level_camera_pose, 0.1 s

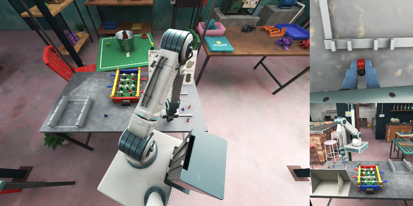R 107 794 378, 0 100 0, 100 0 6, 13. Base. Head -67 56. Camera 811, 0 83 56, 100 0 0
R527698345500600500600500506013 B500500500 E500500

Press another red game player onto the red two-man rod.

R526695345500600500600500507006
